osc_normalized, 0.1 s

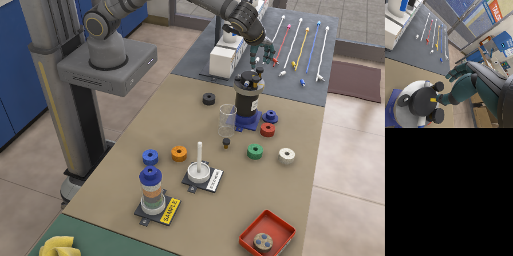R 624 31 226, 3 0 -100, 51 86 1, 44, tips 12 11 104, 18 67 105, 4 68 105. Base. Camera 784 -994 830, -27 70 -66, 93 37 1

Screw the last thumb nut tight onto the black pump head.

[-0.022, -0.106, 0.041, -0.001, -0.073, -0.029, -0.10, 0.000, 0.000, 0.000, 0.000, 0.000, 0.000, 0.000, 0.000, 0.000, 0.000, 0.000, 0.000]
